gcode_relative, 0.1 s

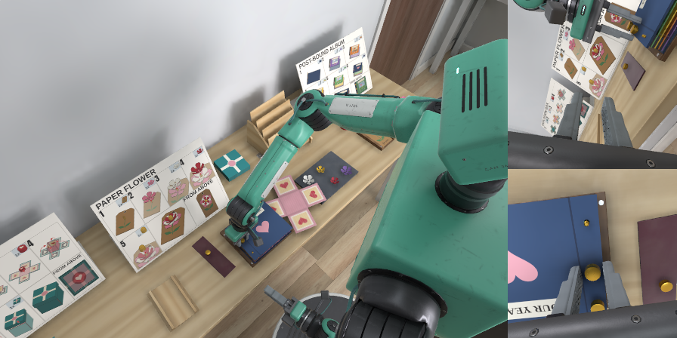R 489 -47 861, 1 -1 -100, 26 97 -1, 25. L 317 86 919, 99 -16 -3, -5 -15 -99, 23. Base. Camera 192 444 2068, 27 -52 -81, -88 -48 1

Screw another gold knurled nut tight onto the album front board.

T1 G91 G1 X-0.4 Y0.1 Z0.4 A-0.4 B-0.2 C11.1 S25.4
